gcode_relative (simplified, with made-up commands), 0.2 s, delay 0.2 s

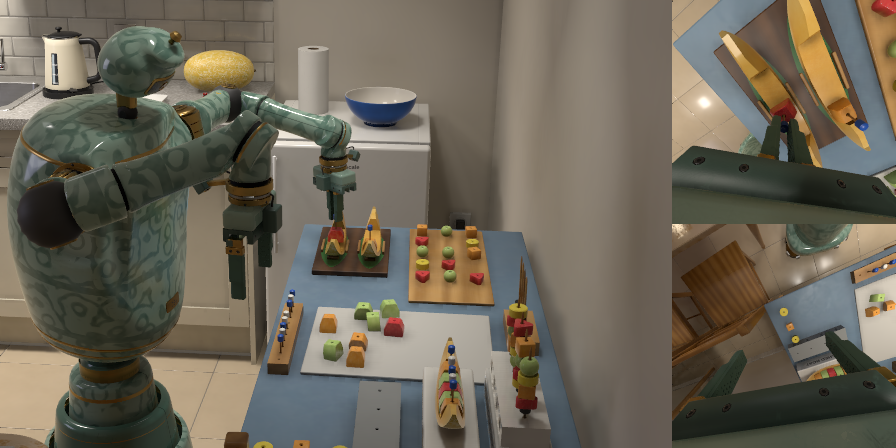R 454 -344 1130, 0 0 -100, 0 100 0, 110. L 361 513 899, 4 0 -100, 81 -58 3, 11. Base. Camera 901 -1559 1721, -23 90 -37, 97 25 1

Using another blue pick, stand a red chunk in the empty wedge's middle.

T2 G91 G1 X-0.5 Y-0.2 Z-1.3 A0.2 B0.1 C0.0 S26.0
